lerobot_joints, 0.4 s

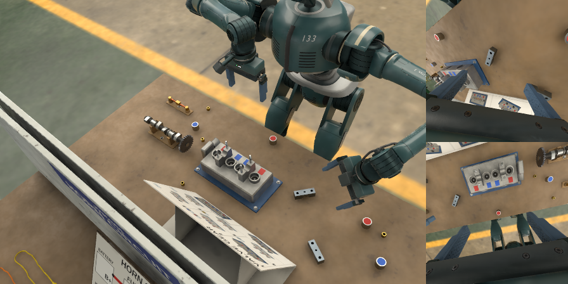R joints 128 5 -97 73 -52 98 -111, 415 36 343, 0 0 -100, 0 -100 0, 110. L joints 105 82 -106 97 -59 73 -21, 438 366 137, 15 -53 -84, 54 75 -38, 110. Torso joints 332. Base. Camera 1056 628 1141, -41 -51 -76, -66 73 -14
{"right_j1.pos": 128.5, "right_j2.pos": 4.6, "right_j3.pos": -96.8, "right_j4.pos": 73.3, "right_j5.pos": -52.3, "right_j6.pos": 97.9, "right_j7.pos": -110.9, "right_grip.pos": 100, "left_j1.pos": 105.1, "left_j2.pos": 81.9, "left_j3.pos": -106.1, "left_j4.pos": 97.0, "left_j5.pos": -58.6, "left_j6.pos": 72.7, "left_j7.pos": -20.7, "left_grip.pos": 100, "t1.pos": 331.7, "forward.pos": 0.0, "left.pos": 0.0, "turn_left.pos": 0.0}

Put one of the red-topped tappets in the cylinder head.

{"right_j1.pos": 128.5, "right_j2.pos": 4.6, "right_j3.pos": -96.8, "right_j4.pos": 73.4, "right_j5.pos": -52.3, "right_j6.pos": 97.8, "right_j7.pos": -110.9, "right_grip.pos": 100, "left_j1.pos": 113.4, "left_j2.pos": 80.1, "left_j3.pos": -113.8, "left_j4.pos": 95.5, "left_j5.pos": -74.0, "left_j6.pos": 81.8, "left_j7.pos": -26.2, "left_grip.pos": 100, "t1.pos": 332.0, "forward.pos": -0.2, "left.pos": 0.1, "turn_left.pos": 0.0}
